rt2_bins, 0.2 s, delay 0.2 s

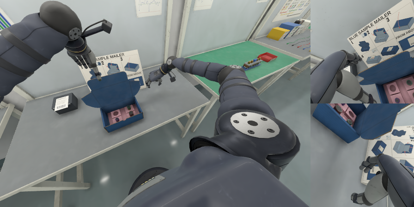R 610 -368 902, 26 -11 -96, 37 93 0, 61, tips 15 8 125, 24 85 126, 6 85 125, -10 40 66, -21 39 59. L 587 -46 1156, 0 0 -100, -100 0 0, 96, tips 15 12 123, 21 -106 124, 4 -106 125, -13 -107 122, -28 -104 102. Base. Camera 113 -43 1422, 52 -35 -78, -56 -83 0

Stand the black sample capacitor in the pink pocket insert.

0 157 104 129 122 118 105 92 128 128 128 128 128 128 128 128 128 128 128 128 128 128 128 128 128 128 128 128 128 0 128 128 128 128 128 128 128 128 128 128 128 128 128 128 128 128 128 128
